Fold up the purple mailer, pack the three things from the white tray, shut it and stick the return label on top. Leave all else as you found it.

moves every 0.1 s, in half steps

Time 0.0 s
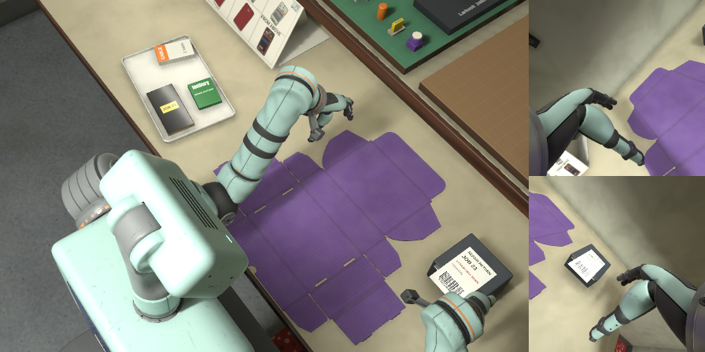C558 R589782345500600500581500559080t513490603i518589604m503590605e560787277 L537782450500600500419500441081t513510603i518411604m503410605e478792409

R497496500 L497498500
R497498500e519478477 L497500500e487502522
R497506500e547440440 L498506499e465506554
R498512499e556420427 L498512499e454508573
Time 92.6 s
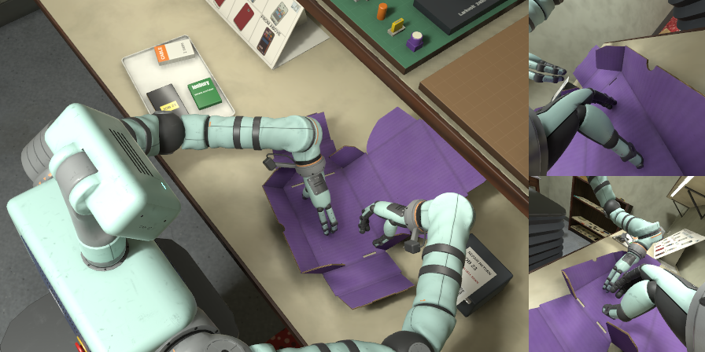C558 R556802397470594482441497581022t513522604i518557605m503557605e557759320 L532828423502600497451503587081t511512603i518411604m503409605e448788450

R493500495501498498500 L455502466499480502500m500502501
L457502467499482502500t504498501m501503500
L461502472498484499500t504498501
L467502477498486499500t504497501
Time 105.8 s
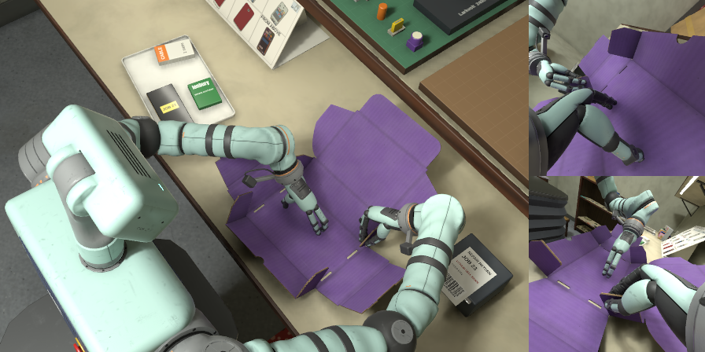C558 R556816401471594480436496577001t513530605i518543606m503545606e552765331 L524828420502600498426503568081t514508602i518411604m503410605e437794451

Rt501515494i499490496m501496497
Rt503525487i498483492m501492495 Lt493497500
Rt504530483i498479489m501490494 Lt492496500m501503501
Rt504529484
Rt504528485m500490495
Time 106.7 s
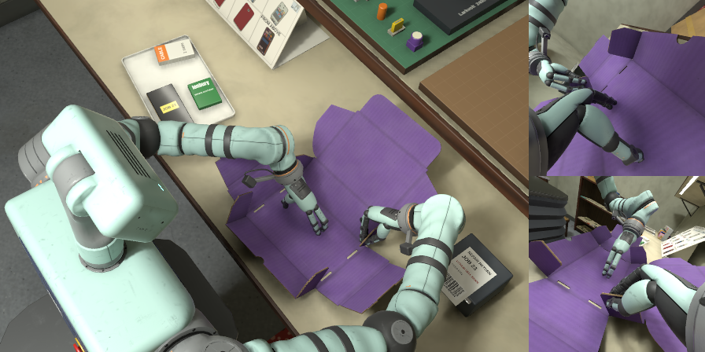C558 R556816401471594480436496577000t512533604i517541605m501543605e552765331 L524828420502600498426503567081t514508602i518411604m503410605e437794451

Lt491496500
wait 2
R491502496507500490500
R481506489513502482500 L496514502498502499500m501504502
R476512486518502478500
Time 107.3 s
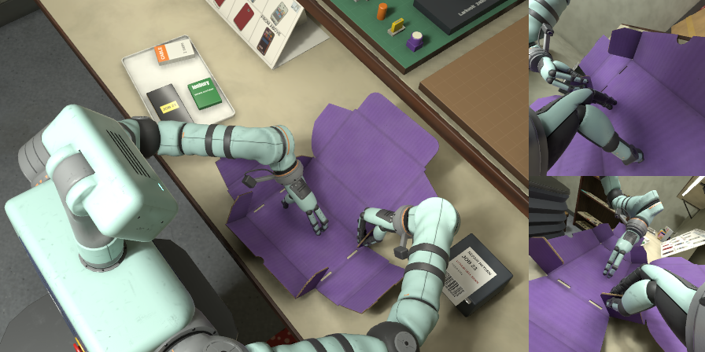C558 R555816401475596484436497577000t512533604i517541605m501543605e553766325 L524828420502600498426503567081t514508603i518411604m503410605e437794451

R474516484520504475500e507516431
R474522484520504475500
R474526484522504476500 Lm502504501
R479528488522504476500
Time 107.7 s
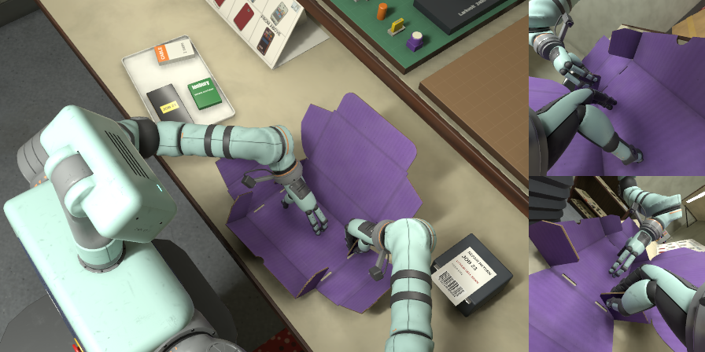C558 R549820398496600502438497578000t512533604i517542605m501543604e554770310 L524828420503600498426503567081t513508603i518411604m503410606e437794451

R482530490519502477500 Lm502505500
R489528492513502482500
R493524495508500489500
R497516498505500493500
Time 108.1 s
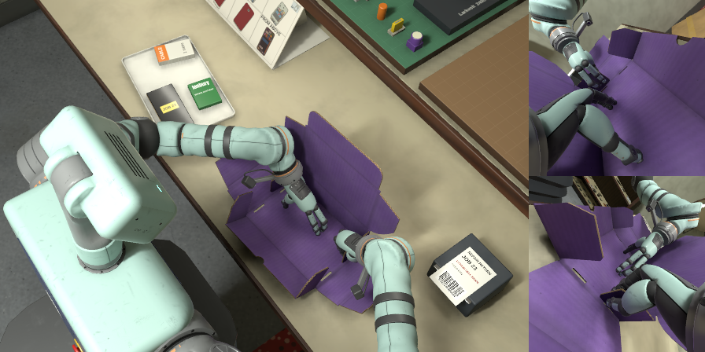C558 R547825396511599513438497578000t512533604i517542605m501543604e551774303 L524828420502600498426503567081t512508603i518411604m504411605e437794451

Lm501503501
hold
Lm501502501
Rt505529484i498479488m503492496 Lt493497500
Lm500501501
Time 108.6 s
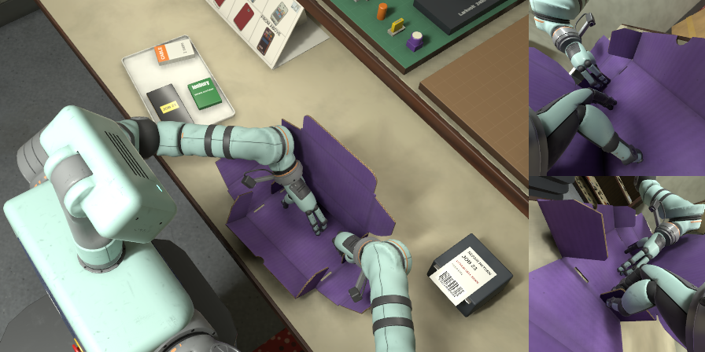C558 R547825396513598514438497579000t513533604i517542605m503543604e551775302 L524828420502600498426503567081t512508603i518411604m504412605e437794451

hold
hold
Lm500500501
Lt494497500
Lm500499500
Lt494497500
hold
Lm499498500
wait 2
L499496504
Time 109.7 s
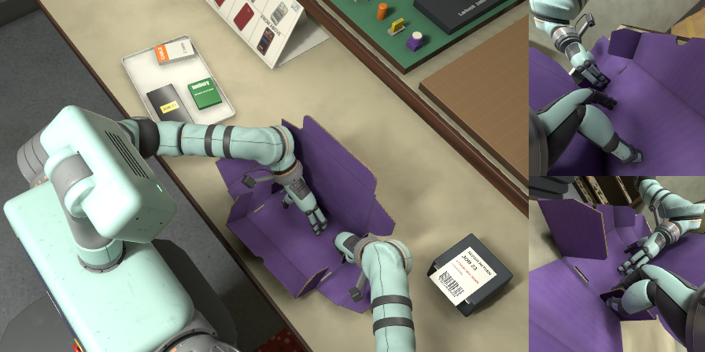C558 R547825396513598514438497579000t513533604i518542605m506543604e551775302 L524828420502600498426503567081t512508603i518411604m504412605e437794451

R500508500 L499476504t495497500m499497500
L500454500t500501501m500499500
L497448498t504504501
L497466498t505504500m500501500
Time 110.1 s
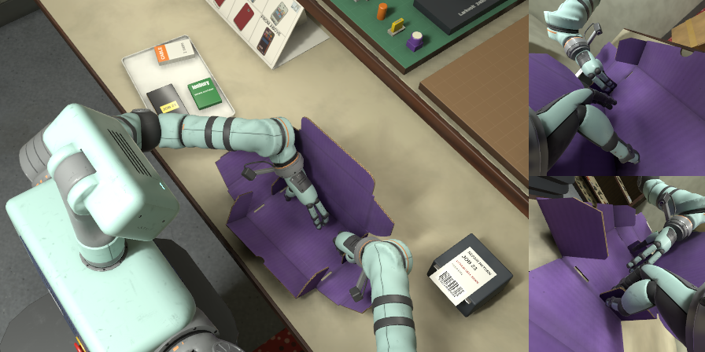C558 R547825396512598514438497579000t513533604i518542605m506543604e551775302 L524820421503600498427503568081t509508604i518411604m503409605e437790454

R498506499 Lt504503500
hold
hold
Rt505529484 Lt500493501i500509501m500506500
Lt500487501i500514501m500511500
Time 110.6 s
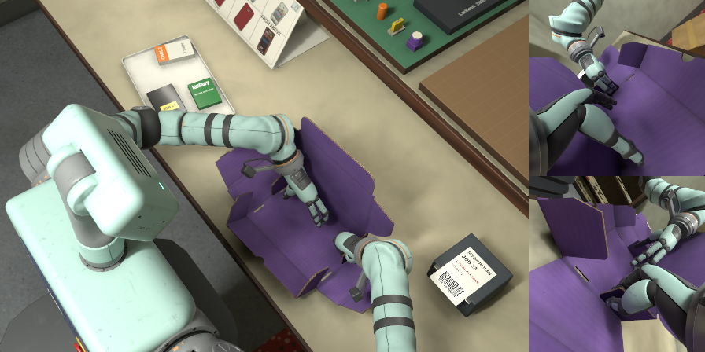C558 R547825396512598514438497579000t513533604i518542605m506543604e551775302 L524819421503600498427504568081t512510603i518413605m503411605e438790455

Lt500487501i500514501m500512500
Li500511500m500512500
Lt500494499i500505500m500512500
Lt500497498i500504500m500507500
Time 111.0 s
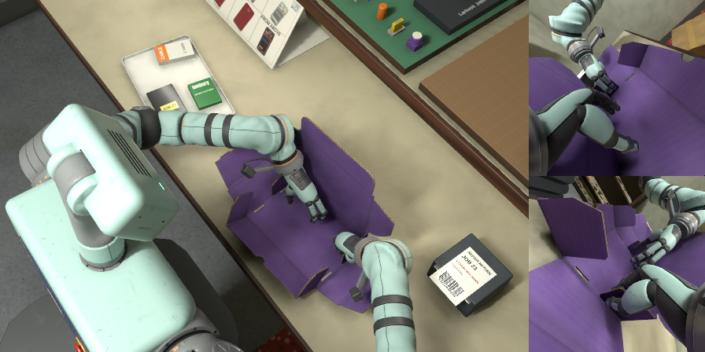C558 R547825396512598514438497579000t513533604i518542605m506543604e551775302 L524819421503600498427504568056t513496605i518429605m503426605e438790455

Lt500493499i500504500m500505500
Lt500496500m500503500
Lt500499500i500500499m500501500
Lt500493500i500505500m500504500
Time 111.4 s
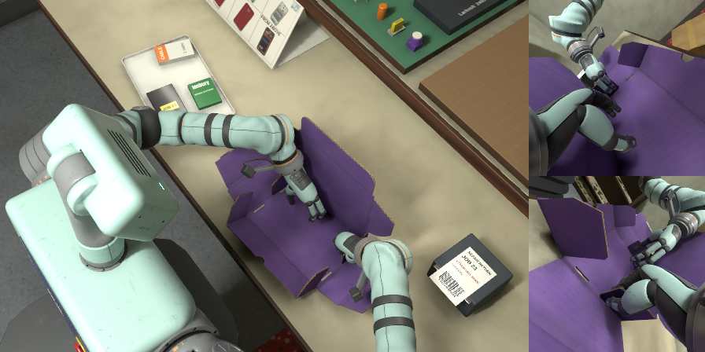C558 R547825396512598514438497579000t513533604i518542605m506543604e551775302 L524819421503600498427504568047t513491604i518432605m503431605e438790455

L484492484503498495500t500498500i500501500m500501500
L461480455510498490500t500494500i500504500m500502500
L444476434514496488500t500501500i500498500m500499500e462524491
L436480424514496488500e465530480
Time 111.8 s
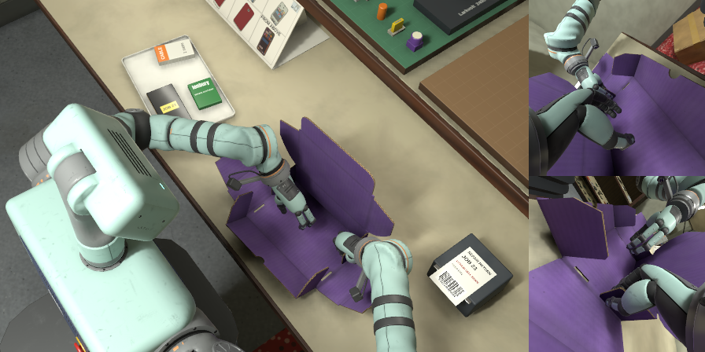C558 R547825396512598514438497579000t514533604i518542605m506543604e551775302 L517816412509599504426504567041t513487604i518434605m503433605e432793454

L437486416511496488500i500498500e472532473
Rt506529484 L439492413510498490500e481536465
L439500413510498492500e482540453
L442510415511496491500e479542443
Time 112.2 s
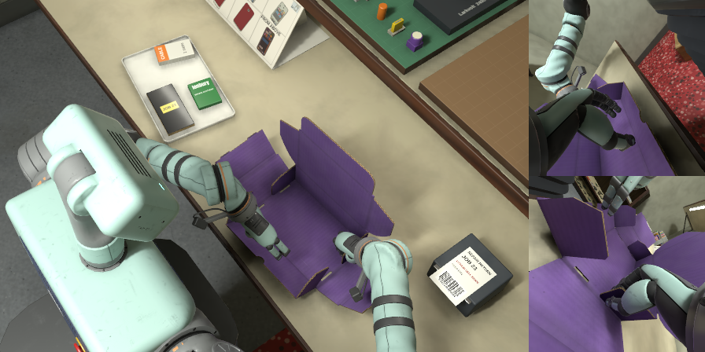C558 R547825396512598514438497579000t514533604i518542605m506543604e551775302 L503814394517598513424505565044t512489604i518432605m503432605e427801446

L448524439512496486500
L453540479518496481500
R498506499499500502500 L470544508519496484500
L492536514512498489500
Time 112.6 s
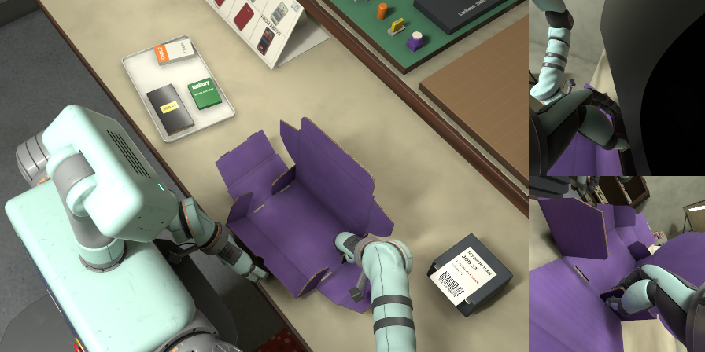C558 R547825396512598514438496579000t514533604i518542605m506543604e551775302 L494822387528592526423506563044t512489604i518432605m503432605e414807438

R498506499 L513518516501500498500
L527492524490500508500
L530476526484500513500
L528470527482500515500
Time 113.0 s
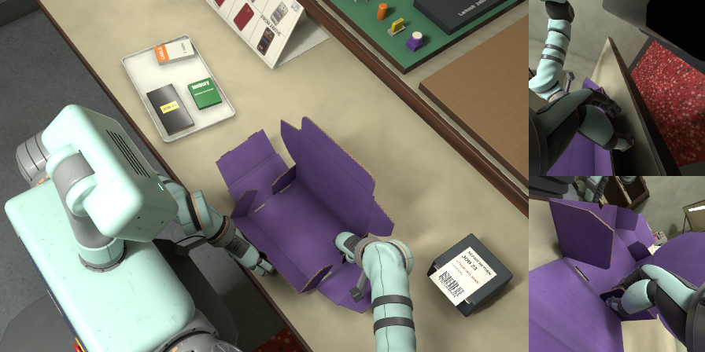C558 R547825396512598514438496579000t514533604i518542605m506543604e551775302 L498823391526594522423507563044t512489604i518432605m504433605e417804443

L524470524481498516500
L526472523480498515500
L527476524485500511500
L529478525491500506500
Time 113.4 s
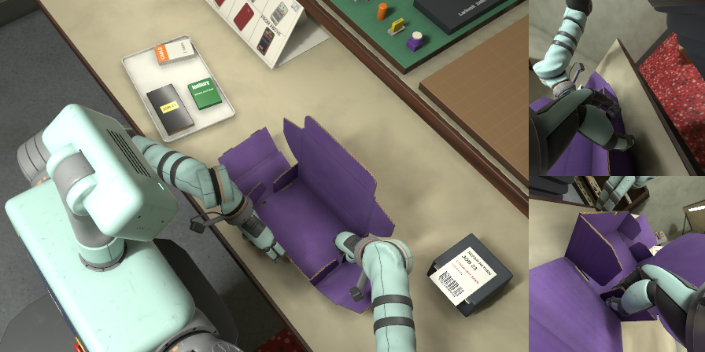C558 R547825396512598514438496579000t514533604i518542605m506543604e551775302 L503818396516598509422507562044t512489604i518432605m504433605e425798450

L523484519
Lm499498500
L503494502
hold
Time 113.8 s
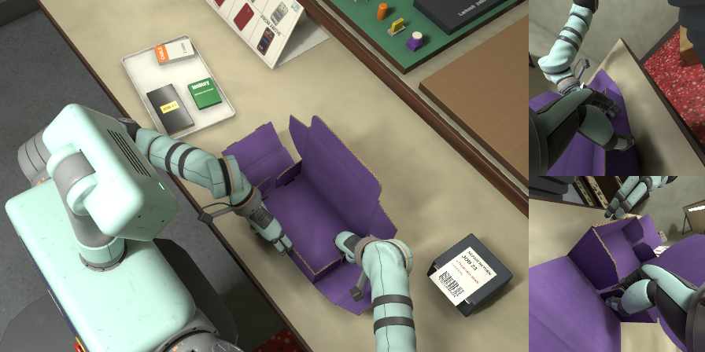C558 R547825396512598514438496579000t514533604i518542605m505542604e551775302 L507815399514599506422507562043t512489604i518432605m504434605e427796451

Lm498497500
R497508498507502490500
R494512498521508471500
R492516497529508459500
